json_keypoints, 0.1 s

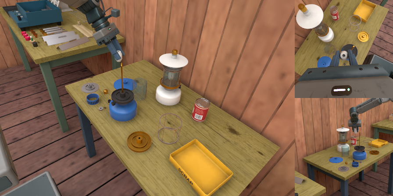R 652 41 286, 28 -46 -84, -85 -53 1, 27. Base. Camera 257 -586 661, 52 58 -63, 77 -64 5
{"arm": {"points": [618.7, 96.8, 387.1, 671.9, 53.7, 285.9, 632.5, 29.0, 286.3]}, "base": [0.0, 0.0, 0.000]}

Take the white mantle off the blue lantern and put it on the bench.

{"arm": {"points": [622.8, 120.6, 339.0, 679.5, 82.5, 237.7, 643.4, 54.7, 238.2]}}
